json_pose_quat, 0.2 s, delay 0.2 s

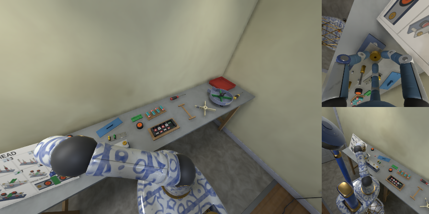R 410 432 102, 5 -4 -100, 99 10 4, 32, tips 0 -24 146, 20 12 146, -21 12 146. Base. Camera 10 113 804, 59 -32 -74, -48 -88 0
{"arm": {"position": [0.410, 0.432, 0.102], "rotation": [0.032, 0.670, 0.742, 0.000], "gripper": 0.032, "thumb": [0.000, -0.024, 0.146], "index": [0.020, 0.012, 0.146], "middle": [-0.021, 0.012, 0.146]}, "base": [0.000, 0.000, 0.000]}

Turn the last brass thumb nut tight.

{"arm": {"position": [0.411, 0.431, 0.106], "rotation": [0.030, 0.279, 0.960, -0.014], "gripper": 0.033, "thumb": [0.000, -0.025, 0.146], "index": [0.022, 0.013, 0.147], "middle": [-0.021, 0.012, 0.147]}}
